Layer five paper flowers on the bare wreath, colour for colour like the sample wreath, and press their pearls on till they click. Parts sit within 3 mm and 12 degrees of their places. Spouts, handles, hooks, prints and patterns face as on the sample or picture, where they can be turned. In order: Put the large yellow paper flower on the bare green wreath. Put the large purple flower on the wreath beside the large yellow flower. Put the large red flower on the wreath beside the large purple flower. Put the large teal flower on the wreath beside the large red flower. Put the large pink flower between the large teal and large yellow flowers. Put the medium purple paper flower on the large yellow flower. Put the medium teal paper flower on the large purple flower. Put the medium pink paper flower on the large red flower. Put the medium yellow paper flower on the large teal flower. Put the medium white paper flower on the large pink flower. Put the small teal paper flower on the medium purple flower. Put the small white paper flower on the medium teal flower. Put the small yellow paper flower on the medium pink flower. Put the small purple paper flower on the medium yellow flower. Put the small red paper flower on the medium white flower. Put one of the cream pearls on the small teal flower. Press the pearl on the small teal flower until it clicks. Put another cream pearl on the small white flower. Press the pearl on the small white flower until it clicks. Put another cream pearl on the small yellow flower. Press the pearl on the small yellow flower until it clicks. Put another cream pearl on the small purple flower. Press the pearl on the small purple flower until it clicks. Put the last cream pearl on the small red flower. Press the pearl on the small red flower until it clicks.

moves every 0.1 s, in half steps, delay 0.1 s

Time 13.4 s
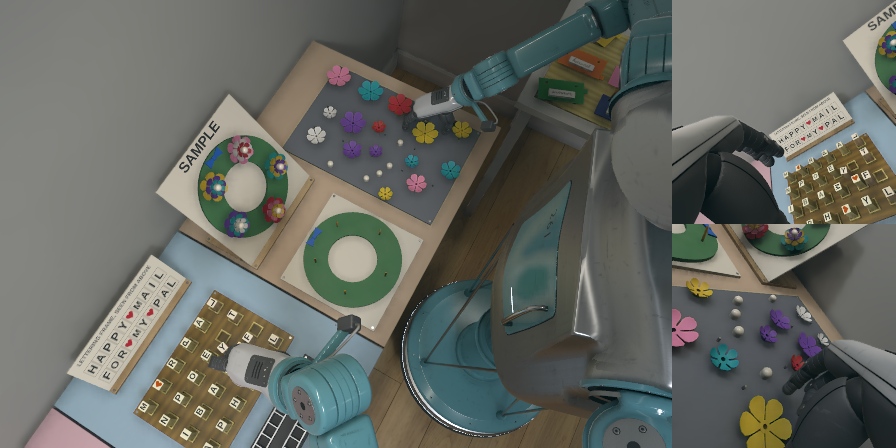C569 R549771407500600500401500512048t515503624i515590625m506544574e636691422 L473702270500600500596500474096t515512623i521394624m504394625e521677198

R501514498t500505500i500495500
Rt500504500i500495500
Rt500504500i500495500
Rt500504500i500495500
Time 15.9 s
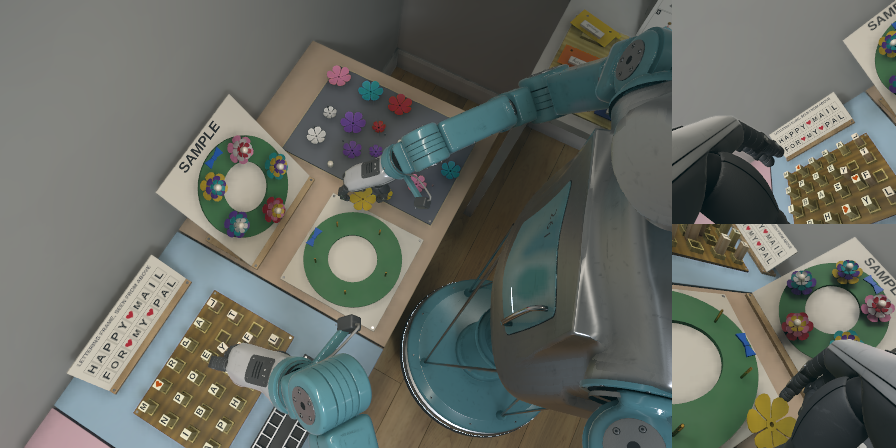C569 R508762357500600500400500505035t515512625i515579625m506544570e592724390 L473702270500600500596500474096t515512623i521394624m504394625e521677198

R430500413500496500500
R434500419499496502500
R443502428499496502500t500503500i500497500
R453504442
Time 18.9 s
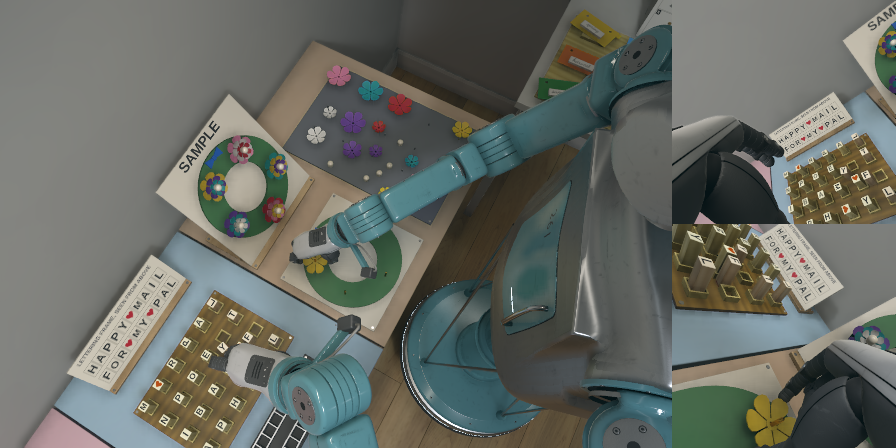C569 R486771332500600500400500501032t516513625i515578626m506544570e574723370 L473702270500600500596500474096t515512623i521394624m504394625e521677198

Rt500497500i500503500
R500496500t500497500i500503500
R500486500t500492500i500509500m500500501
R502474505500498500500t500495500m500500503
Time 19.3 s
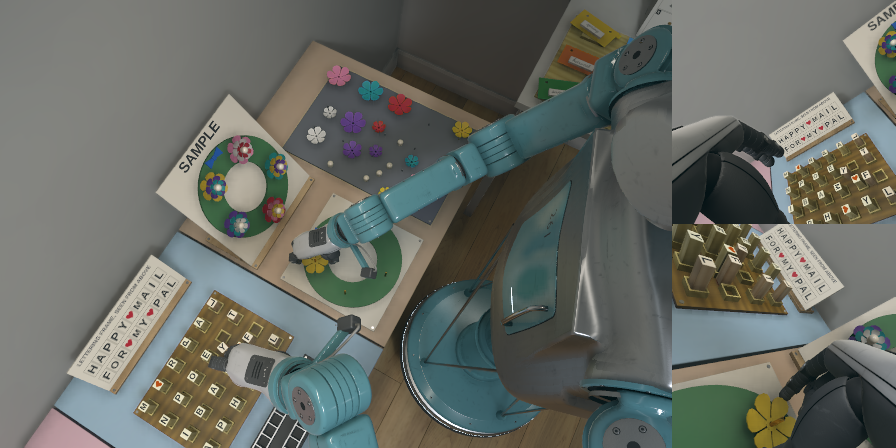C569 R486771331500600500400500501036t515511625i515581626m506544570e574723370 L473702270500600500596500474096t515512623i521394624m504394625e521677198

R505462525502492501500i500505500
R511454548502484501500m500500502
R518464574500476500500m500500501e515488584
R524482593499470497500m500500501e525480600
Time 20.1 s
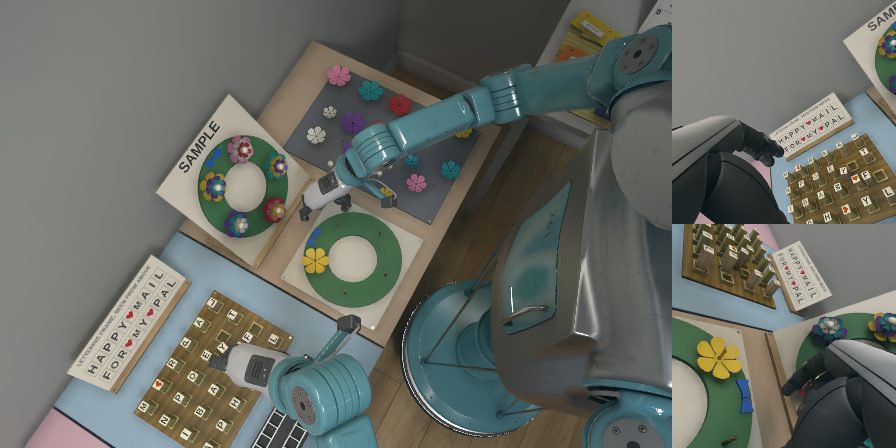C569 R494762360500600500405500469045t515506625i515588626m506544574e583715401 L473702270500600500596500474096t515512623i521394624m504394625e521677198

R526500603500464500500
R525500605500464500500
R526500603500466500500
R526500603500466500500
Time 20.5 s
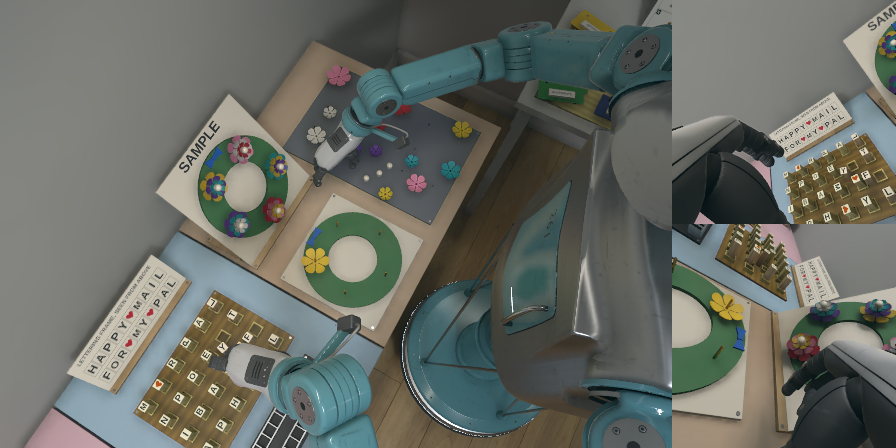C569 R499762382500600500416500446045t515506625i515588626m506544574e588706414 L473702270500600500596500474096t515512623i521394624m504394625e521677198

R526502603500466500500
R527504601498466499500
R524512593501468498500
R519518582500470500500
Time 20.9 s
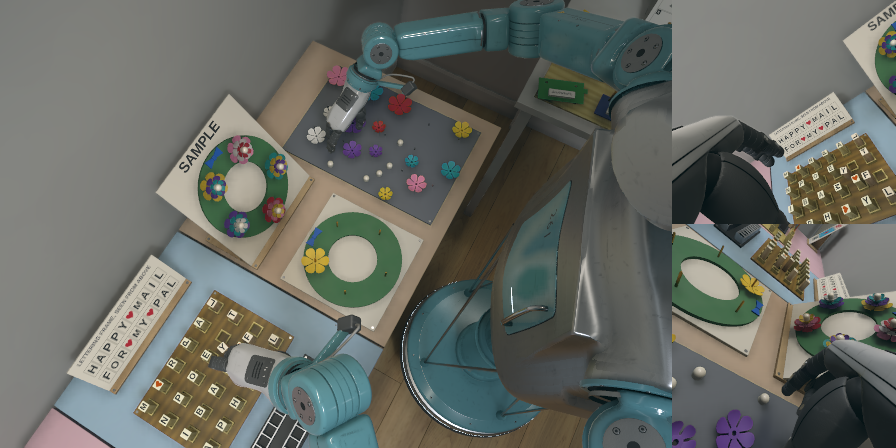C569 R504762401500600500429500429045t515506625i515588626m506544574e589701418 L473702270500600500596500474096t515512623i521394624m504394625e521677198

R516530557500478500500
R510538534500488500500
R505534516503494499500
R500522504
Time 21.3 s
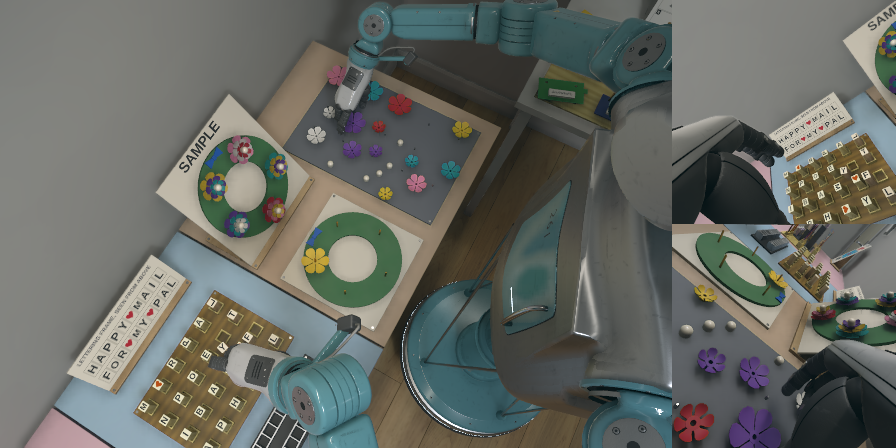C569 R508769414500600499441499419045t515506625i515588626m506544574e584701416 L473702270500600500596500474096t515512623i521394624m504394625e521677198

R500512500
hold
hold
R500500500
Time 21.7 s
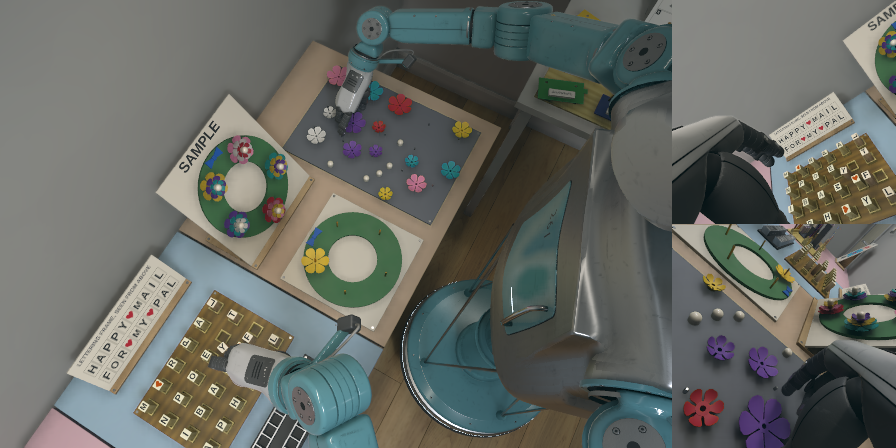C569 R508771414500600500442500419045t515506625i515588626m506544574e583702416 L473702270500600500596500474096t515512623i521394624m504394625e521677198

hold
R500504500t500503500i500497500
R500514500
R500516500t500503500i500497500
Rt500503500i500497500
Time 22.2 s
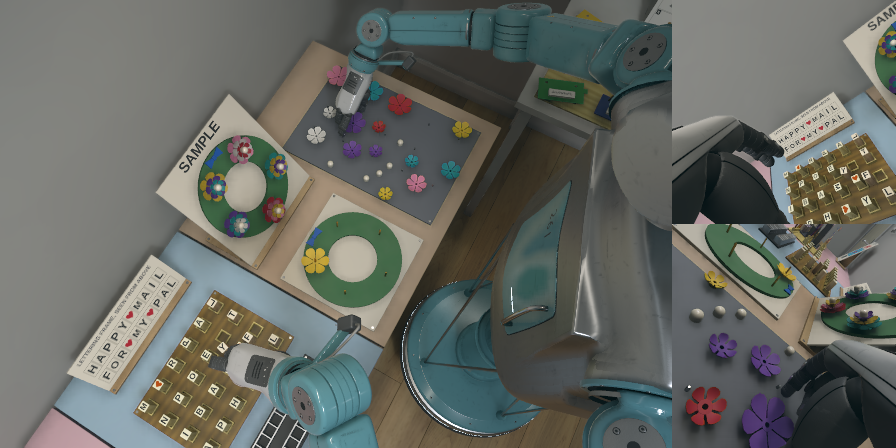C569 R508773414500600500442500419041t515508625i515586626m506544574e582702415 L473702270500600500596500474096t515512623i521394624m504394625e521677198

R500502500i500497500
Rt500503500i500497500
Rt500503500i500496500
Rt500503500i500496500
Rt500499500i500499500
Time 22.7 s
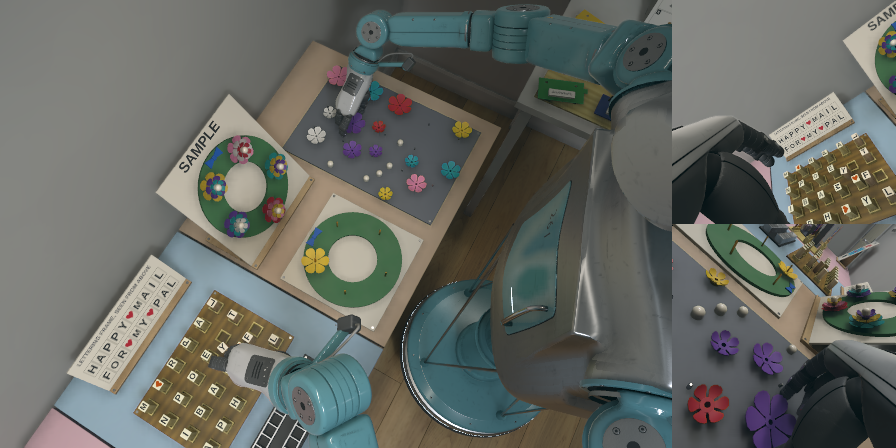C569 R508773414500600500442500419036t515511625i515581626m506544574e582702415 L473702270500600500596500474096t515512623i521394624m504394625e521677198

Rt500501500m500500498
R500494500t500502500i500498500
R500482500m500500497
R499466488500504500500
R498450472500508500500t500503500
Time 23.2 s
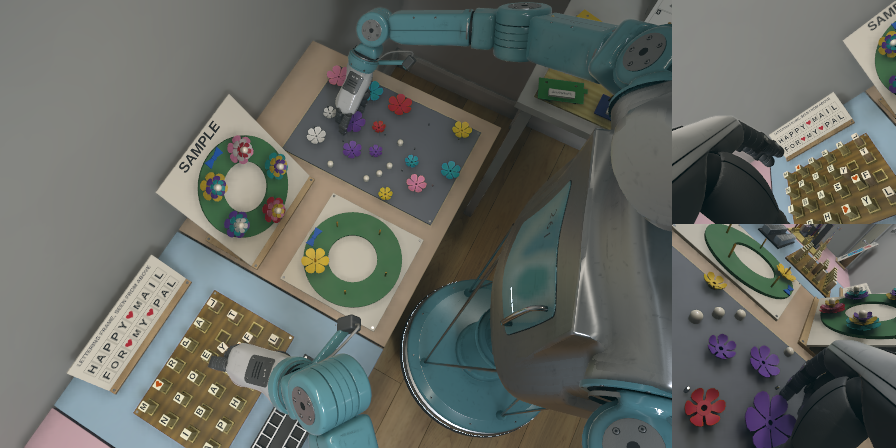C569 R508769414500600500441500419036t515511625i515581626m506544571e584701416 L473702270500600500596500474096t515512623i521394624m504394625e521677198

R498450447500516500500m500500499
R495464417500522500500
R496482397497526501500
R494492394497530501500i500498500
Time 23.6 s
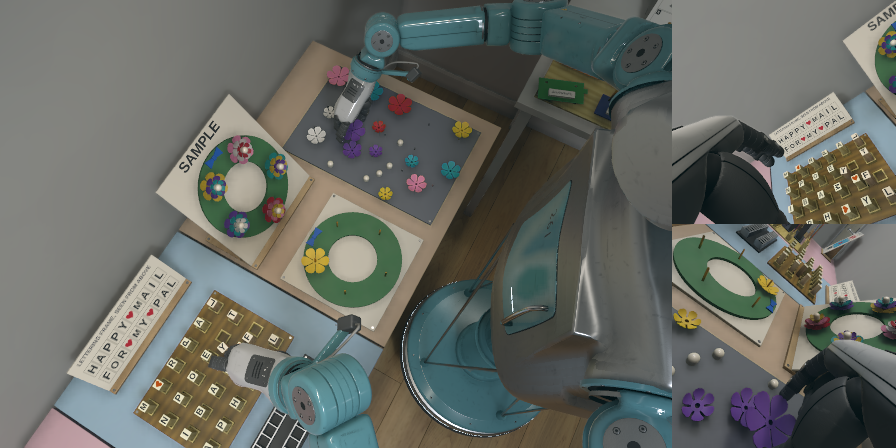C569 R507762401500600501432501427035t515512625i515581626m506544570e590701419 L473702270500600500596500474096t515512623i521394624m504394625e521677198

R495498392498530499500
R493500391498530499500
R493500391497530501500
R494500394499530502500
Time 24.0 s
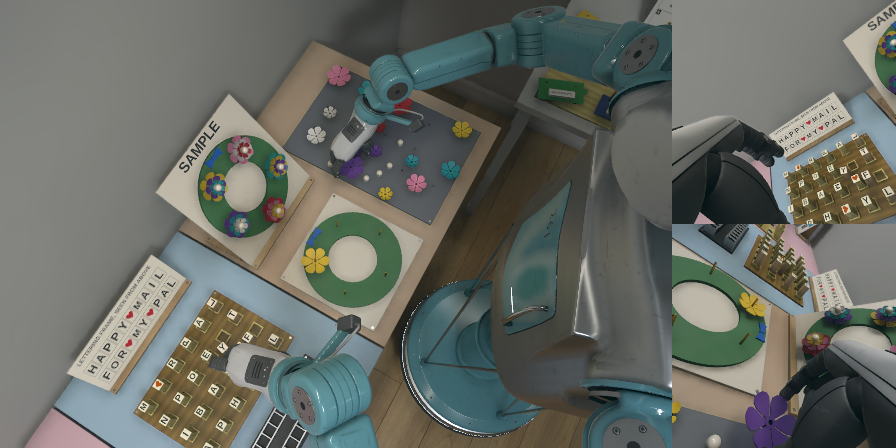C569 R505762375500600500416500445035t515512625i515581626m506544570e592708413 L473702270500600500596500474096t515512623i521394624m504394625e521677198

R494500394500530500500
R494500394500530500500
R494498394500530500500i500497499
R494500394500530500500
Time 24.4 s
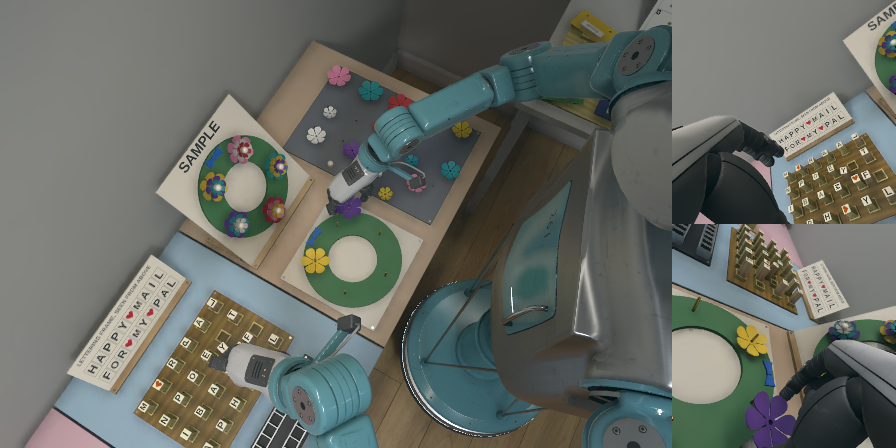C569 R504762353500600500407500464035t515512625i515580626m506544570e588718399 L473702270500600500596500474096t515512623i521394624m504394625e521677198

R494500394500530500500t500503500
R494500394500530500500
R494500398502530501500
R495500405502526501500
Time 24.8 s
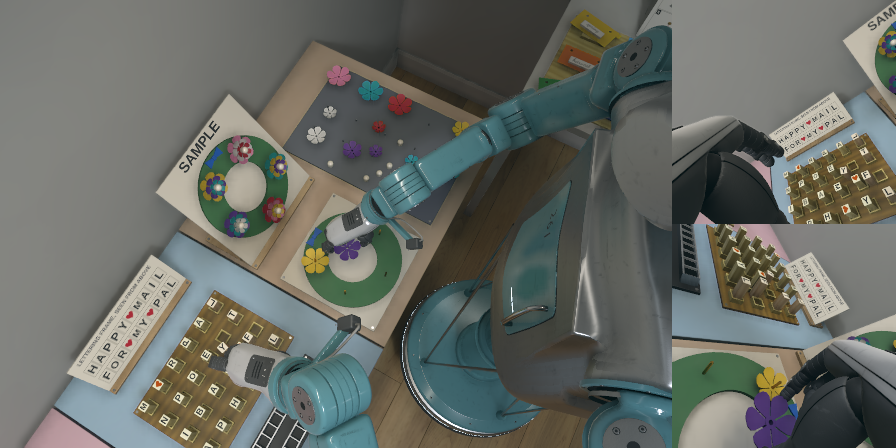C569 R503762333500600500401500483034t515512625i515580625m506544570e585724384 L473702270500600500596500474096t515512623i521394624m504394625e521677198

R496502419500522500500
R495506435500518500500e484502438
R497508453500514500500
R498510472
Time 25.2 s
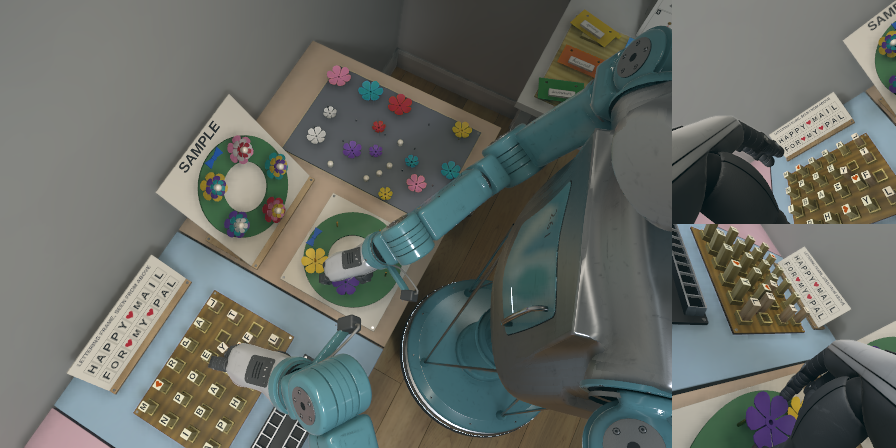C569 R502762317500600500400500498034t515513625i515580625m506544570e581727366 L473702270500600500596500474096t515512623i521394624m504394625e521677198

R499508488500502500500
R499506497
hold
R500500500
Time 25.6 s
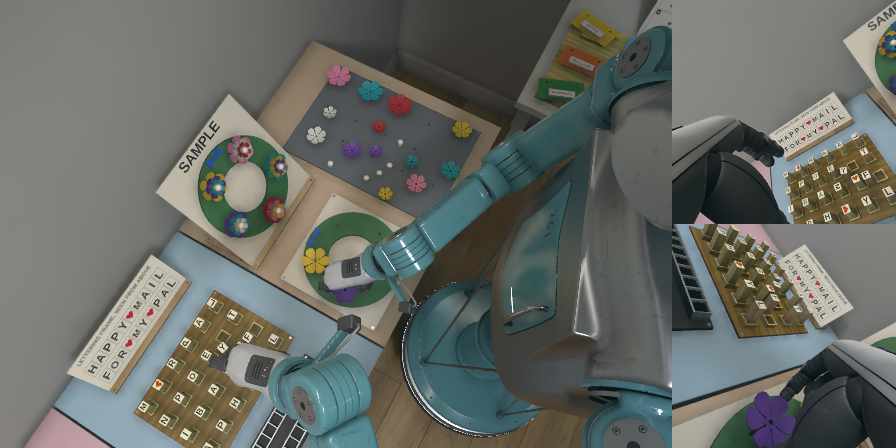C569 R502764314500600500400500500033t515513625i515580625m506544570e580727363 L473702270500600500596500474096t515512623i521394624m504394625e521677198

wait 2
R502502501
R502506501
R502508501
R502508501
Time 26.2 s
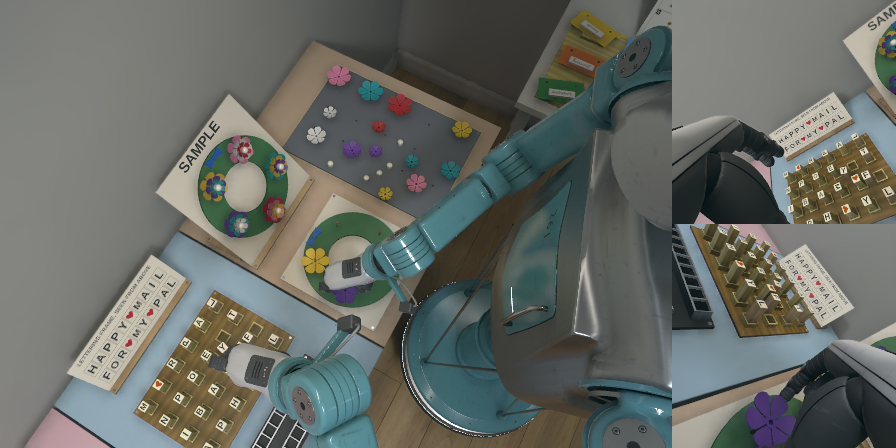C569 R502764315500600500400500500033t515513625i515580625m506544570e581727363 L473702270500600500596500474096t515512623i521394624m504394625e521677198

R500508500
R500510500
R500514500
R500518500
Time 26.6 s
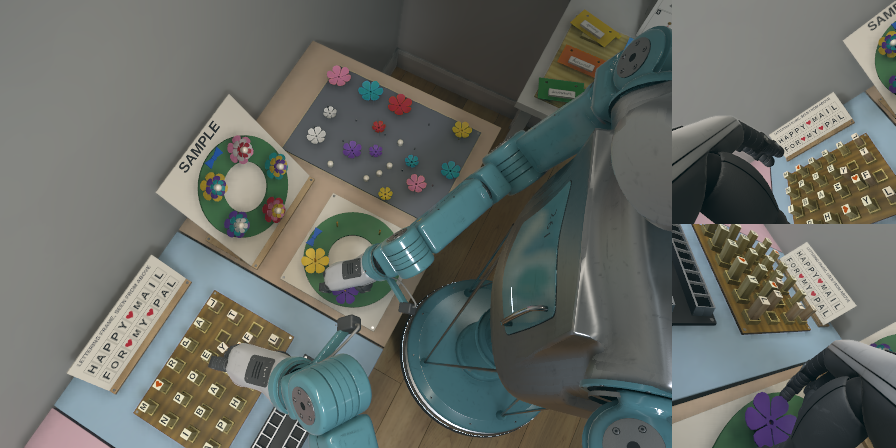C569 R502766315500600500400500500033t515513625i515579625m506544570e581727363 L473702270500600500596500474096t515512623i521394624m504394625e521677198

R500518500i501497500
R500516500
R501514498t500502499
R500512500i500498500
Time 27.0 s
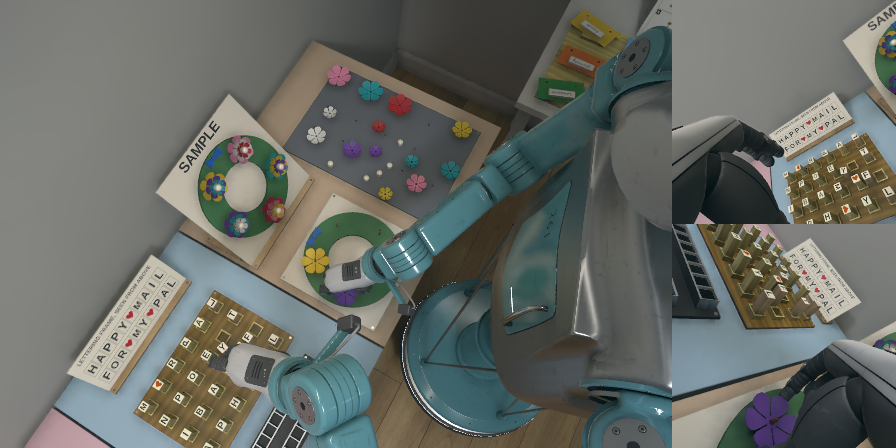C569 R502770315500600500400500500032t515514625i516579625m506544570e582727363 L473702270500600500596500474096t515512623i521394624m504394625e521677198

hold
R500502500
Rt500502500i500497500
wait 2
Rt500501500i500499500
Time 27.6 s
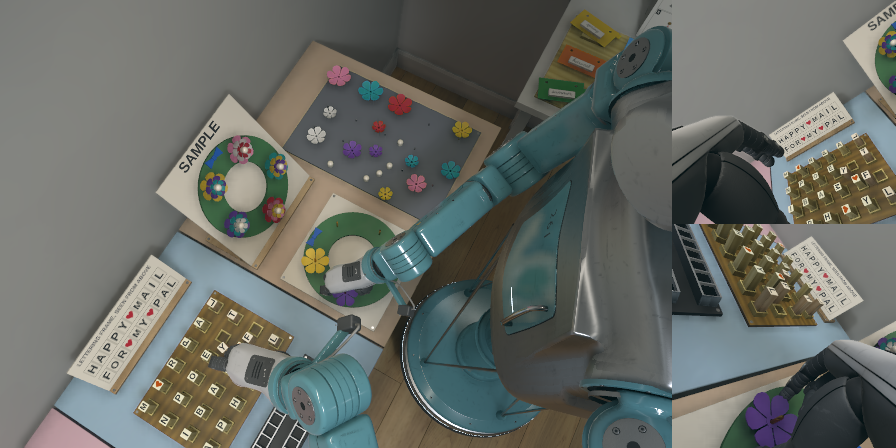C569 R502771315500600500400500500032t515514624i515579625m506544570e582727362 L473702270500600500596500474096t515512623i521394624m504394625e521677198

R500502500t500499500i500501500
hold
R500502500t500498500i500502500
Rt500497500i500503500
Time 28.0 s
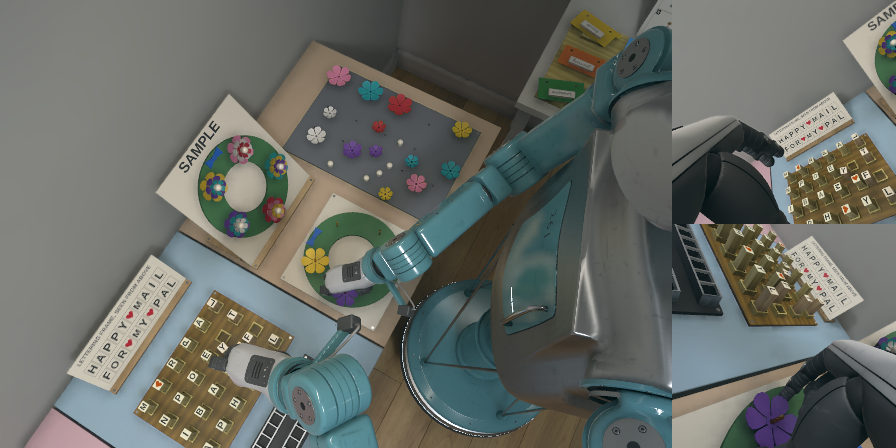C569 R502772315500600500400500500034t515513624i515580625m506544570e582727362 L473702270500600500596500474096t515512623i521394624m504394625e521677198

R502496501t500497500i500503500
R501484503t500493500i500507500m500500502
R503472508500498500500m500500503
R508460529500490500500m500500503
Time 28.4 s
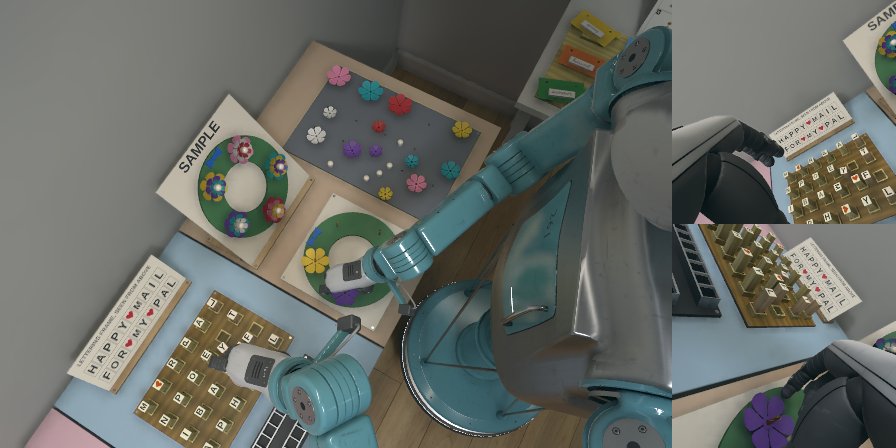C569 R502769315500600500400500500041t515508624i515586625m506544571e582727363 L473702270500600500596500474096t515512623i521394624m504394625e521677198

R516456556500480500500
R523466582500470500500m500500501
R530484599500464500500e528482620
R531496606500462500500
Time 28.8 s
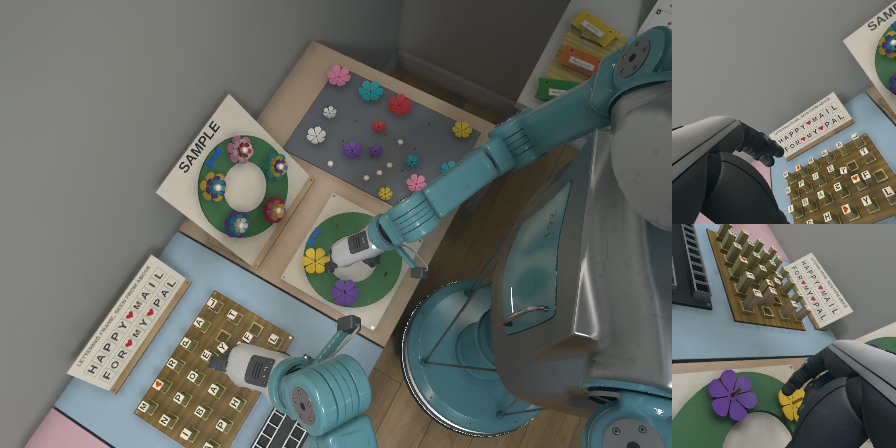C569 R507762331500600500402500480045t515505624i515588625m506544574e586726382 L473702270500600500596500474096t515512623i521394624m504394625e521677198

R532500609500462500500
R530500608500462500500
R530500608498460499500
R533500607499460497500
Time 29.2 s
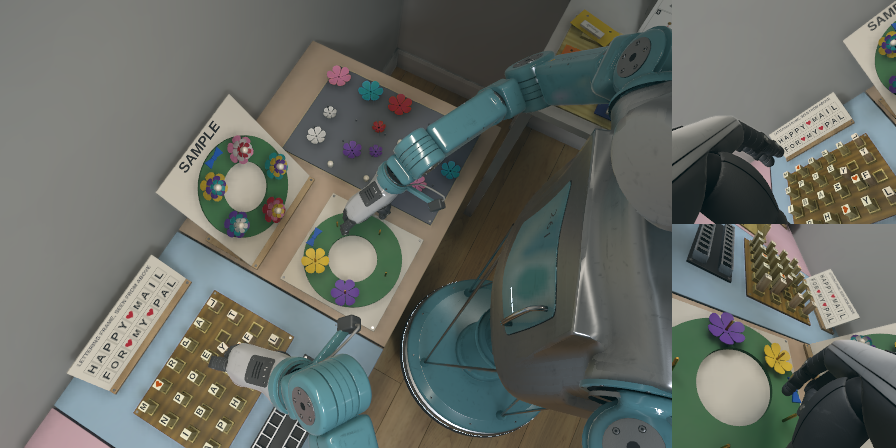C569 R513762351499600500410500457046t515505624i515588625m506544574e593719401 L473702270500600500596500474096t515512623i521394624m504394625e521677198

R533502607501462498500
R533502607500462500500
R532502609498460499500
R532500609499460497500
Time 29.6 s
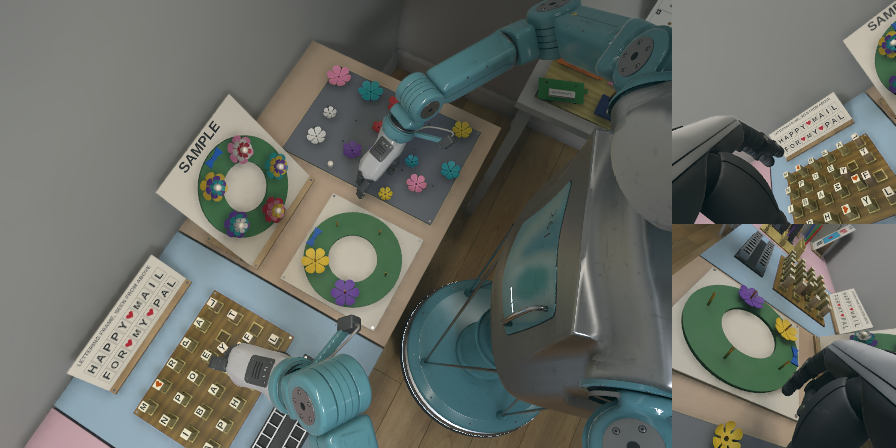C569 R521762376500600500428500431046t515505624i515588625m506544574e601700422 L473702270500600500596500474096t515512623i521394624m504394625e521677198

R530500608501460498500
R531500606500460500500
R531500606500460500500
R532500604500460500500
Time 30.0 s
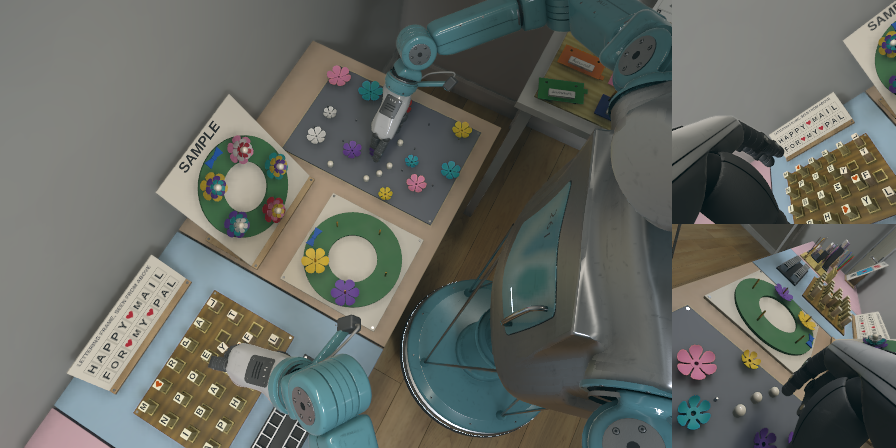C569 R528762399500600500450500413046t515505624i515588625m506544574e604693427 L473702270500600500596500474096t515512623i521394624m504394625e521677198

R532502604500460500500
R529508600500462500500
R526516590500466500500
R518532565501474498500
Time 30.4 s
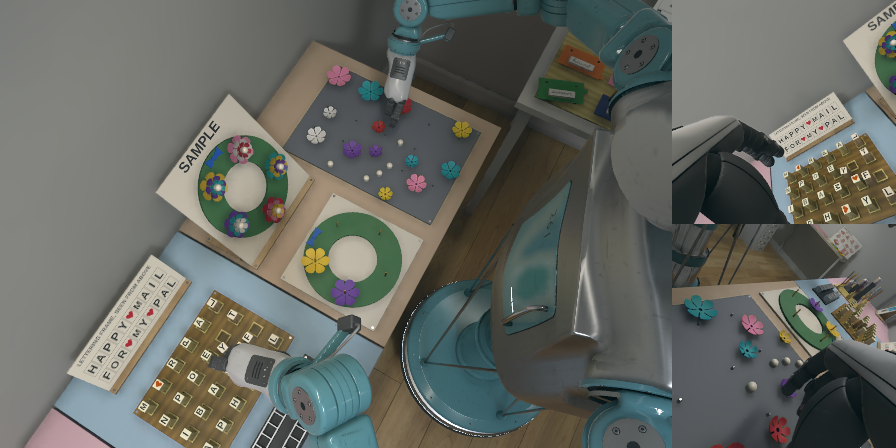C569 R534763420499600499475499403046t515505624i515588625m506544574e600692427 L473702270500600500596500474096t515512623i521394624m504394625e521677198

R512542542503484499500
R506538519503492499500
R502526505
hold
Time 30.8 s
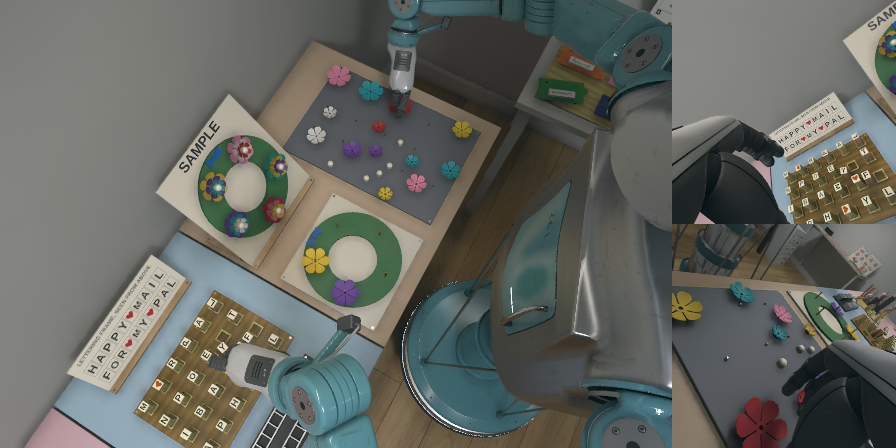C569 R536770426500600500482500402046t515505624i515588625m506544574e595695424 L473702270500600500596500474096t515512623i521394624m504394625e521677198

R500504500
hold
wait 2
R501510498t500506500i500494500
R501518498500502500500
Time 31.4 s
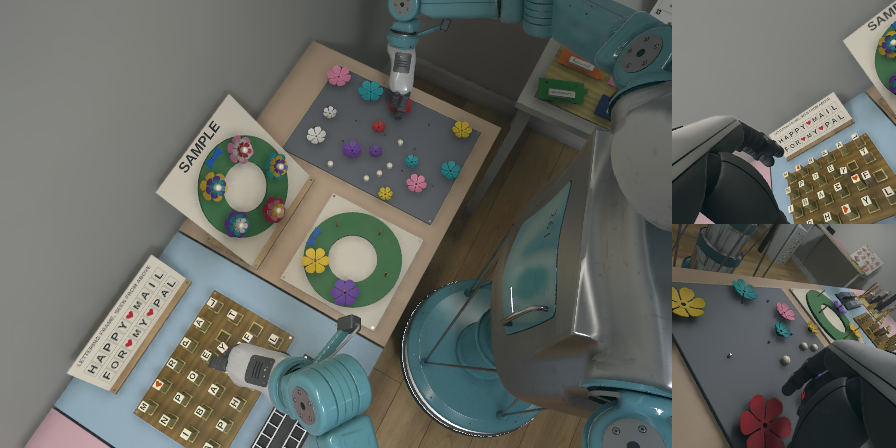C569 R536771426500600500482500402045t515505624i515588625m506544574e595696424 L473702270500600500596500474096t515512623i521394624m504394625e521677198

R501514498t500506500i500495500
Rt500505500i500495500
Ri500495500
Rt500501500i500498500
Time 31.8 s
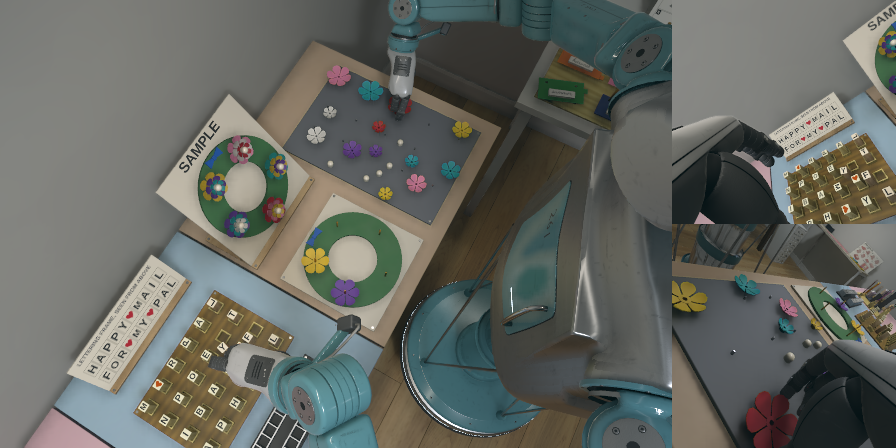C569 R536773425500600500481500402036t515511624i515582625m506544574e595696423 L473702270500600500596500474096t515512623i521394624m504394625e521677198

Rm500500499
Rt500503500i500497500m500500498
R498488499m500500497
R498474495500502500500
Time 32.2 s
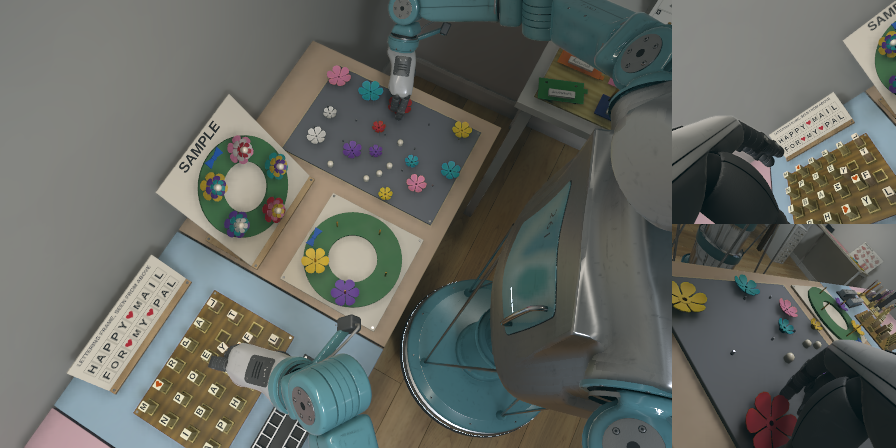C569 R536772425500600500481500402035t515512624i515580625m506544572e595696424 L473702270500600500596500474096t515512623i521394624m504394625e521677198

R497458480500508500500t501503500
R496448460500516500500m500500499
R493458436500526500500
R490474414498534499500e545480514
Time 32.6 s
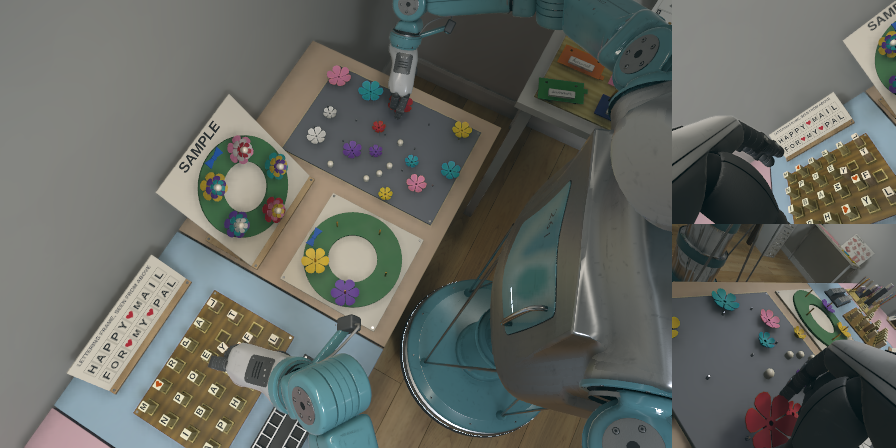C569 R535763418500600501471501404035t515512624i515580625m506544570e603692427 L473702270500600500596500474096t515512623i521394624m504394625e521677198

R490488405497538501500e536486509
R489496402497538501500e527492505
R489500402500538500500
R488500404500538500500
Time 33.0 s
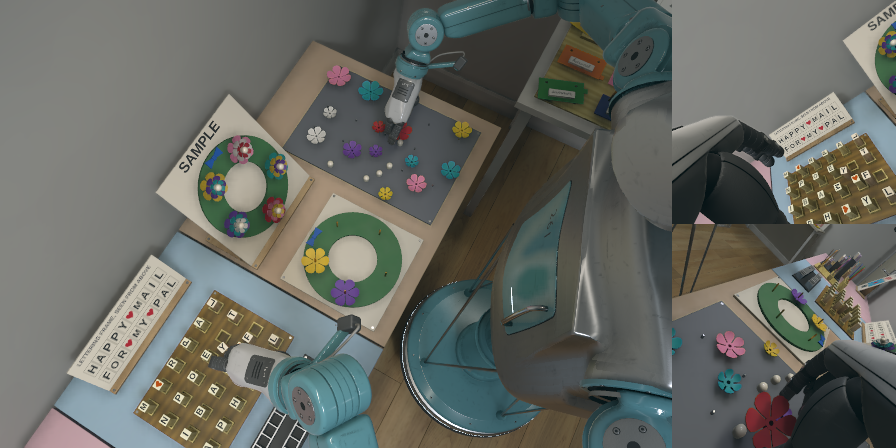C569 R532762397500600501446501416034t515512624i515580625m506544570e608690429 L473702270500600500596500474096t515512623i521394624m504394625e521677198

R488500404497538501500
R488500404497538501500
R489500402498538499500t499503500i500497500
R488500404500538500500
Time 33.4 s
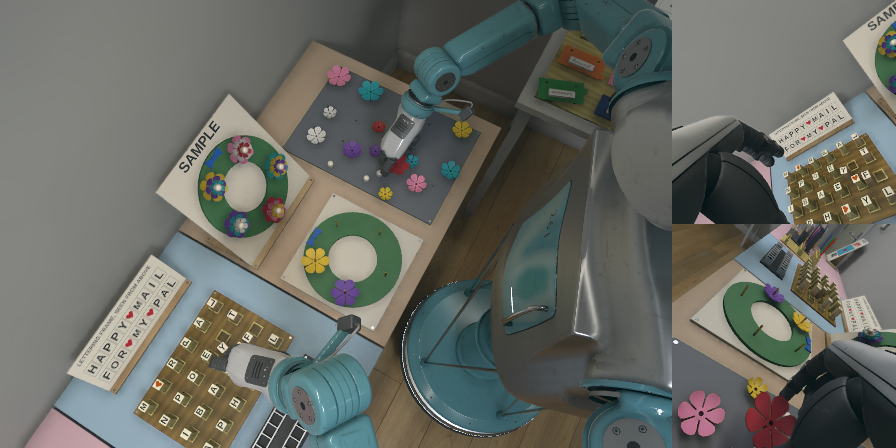C569 R530762380500600500428500431034t515512624i515580625m506544570e608693427 L473702270500600500596500474096t515512623i521394624m504394625e521677198

R487500406499538502500
R487498406499538502500
R487498406500538500500
R487500406500538500500
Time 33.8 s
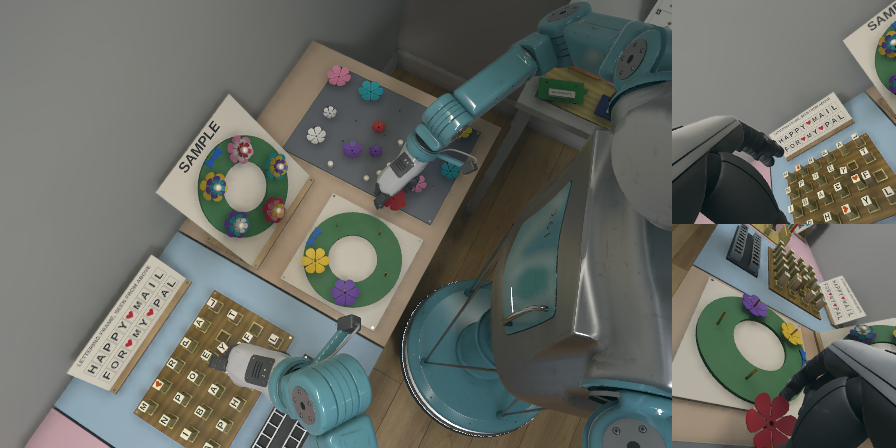C569 R527762357500600500410500456033t515513624i515579625m506544570e605711413 L473702271500600500596500474096t515512623i521394624m504394625e521677198

R487500406500538500500
R489500407502538501500
R488500409502538501500
R488502413502534501500
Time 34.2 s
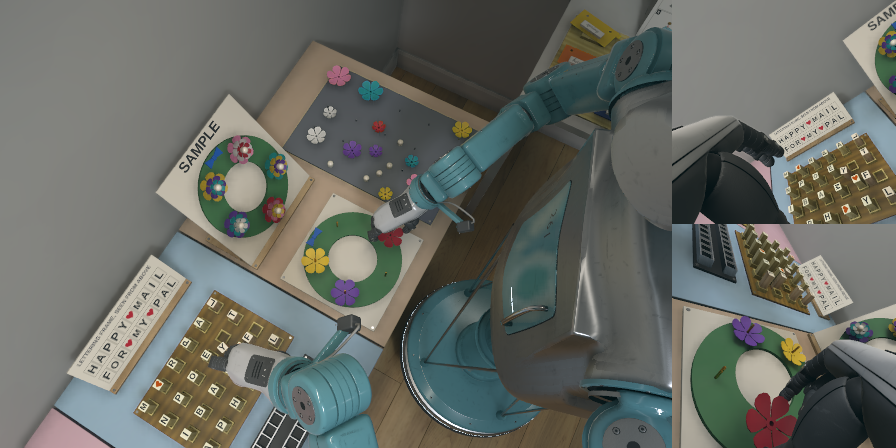C569 R525762337500600500402500482033t515513624i515579625m506544570e602726390 L473702270500600500596500474096t515512623i521394624m504394625e521677198

R490504427500528500500
R493506443500524500500
R497508462500516500500
R498510481
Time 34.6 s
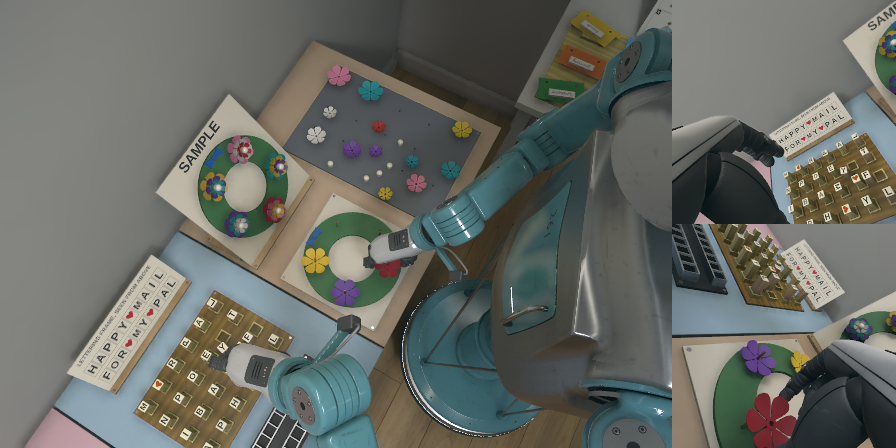C569 R523763325501600500400501500033t515513624i515579625m506544570e599730374 L473702270500600500596500474096t515512623i521394624m504394625e521677198

R499508493499502502500
hold
hold
hold
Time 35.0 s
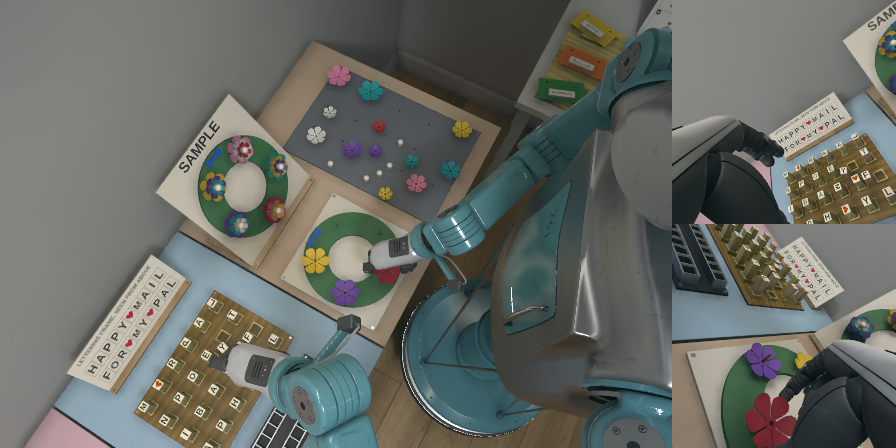C569 R523764324500600499400500501033t515513624i515579625m506544570e600731373 L473702270500600500596500474096t515512623i521394624m504394625e521677198

R500502500
R500504500
R500506500t500503500i500497500
R500508500
R500510500
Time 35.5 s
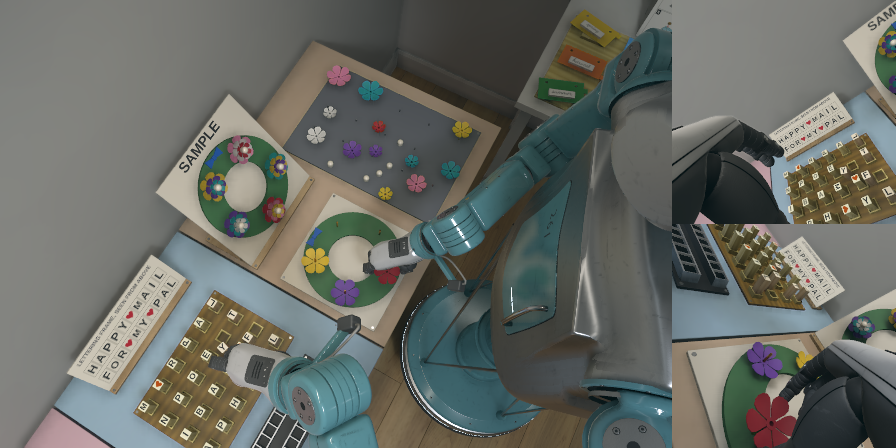C569 R523765323500600499400500501032t515514624i515578626m506544570e600731373 L473702270500600500596500474096t515512623i521394624m504394625e521677198

R500512500
R500514500
R500516500
R500518500
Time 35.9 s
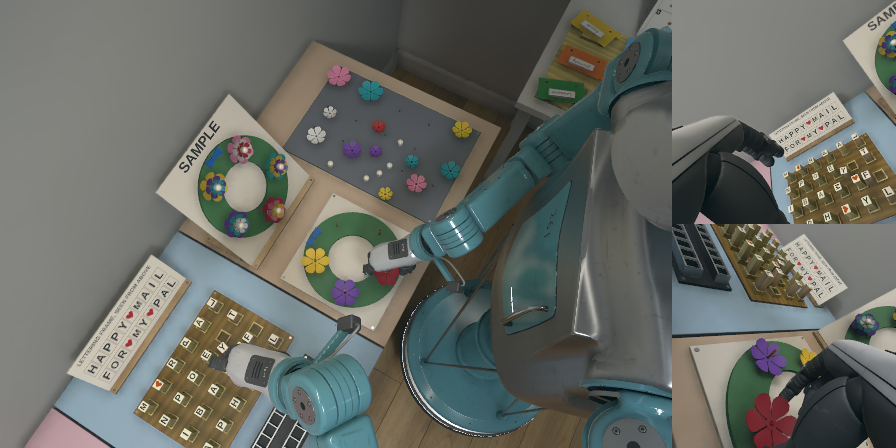C569 R523768323500600499400500501032t515514624i515578626m506544570e601731373 L473702270500600500596500474096t515512623i521394624m504394625e521677198

R500518500
R500514500
R500510500
R500506500t500504500
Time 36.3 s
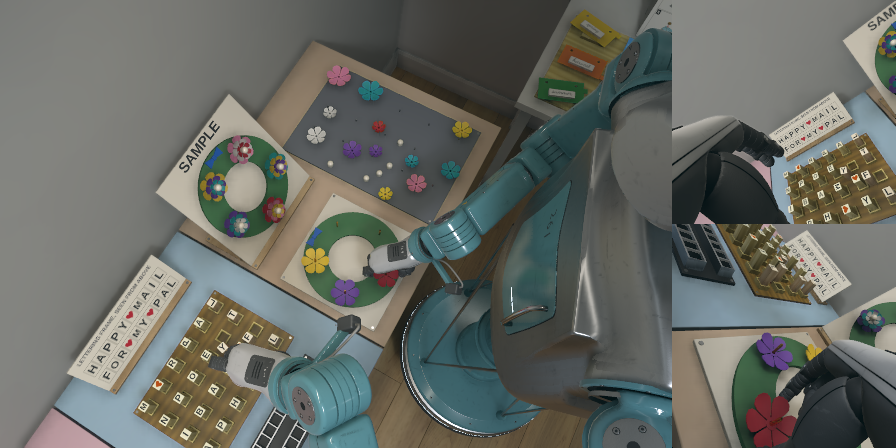C569 R523771323500600499400500501032t515514624i515578626m506544570e601731373 L473702270500600500596500474096t515512623i521394624m504394625e521677198

hold
hold
hold
Rt500501500i500498500
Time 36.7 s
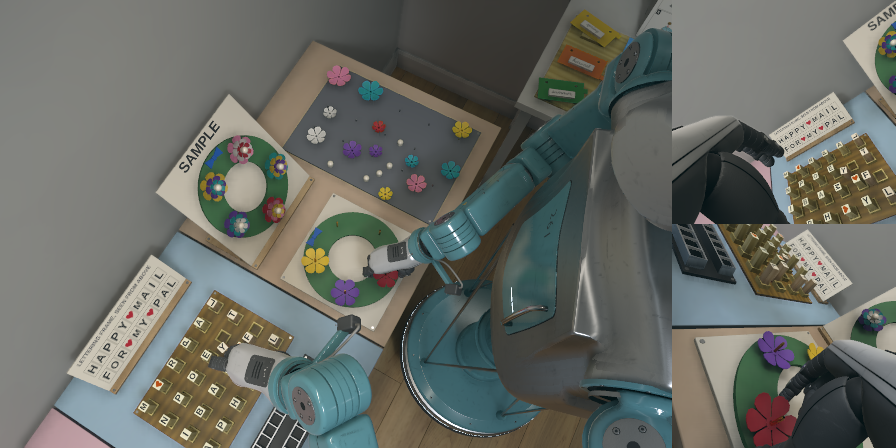C569 R523771323500600499400500501030t515516625i515577626m506544570e601731373 L473702270500600500596500474096t515512623i521394624m504394625e521677198

R500502500t500499500i500501500
Rt500497500i500503500
R500502500t500497500i500503500
Rt500496500i500504500
R500496500t500496500
